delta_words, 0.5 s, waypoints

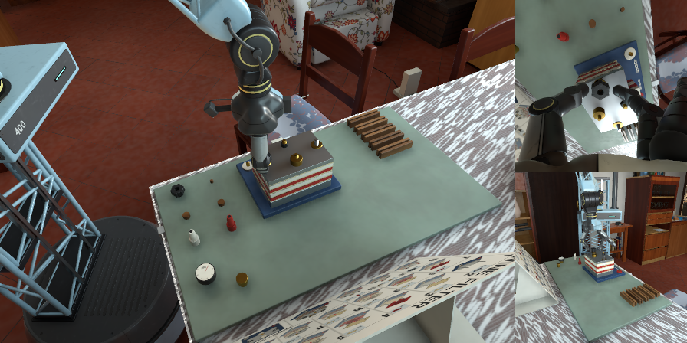R -38 547 567, 0 100 6, 4 -6 100, 42, tips 0 -34 176, 30 125 157, 0 31 178, -30 125 156. Base. Camera 709, -7 73 68, 100 9 0

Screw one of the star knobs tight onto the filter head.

R right 0 cw 1 close 16t500506500i500501499m500493500r500500499
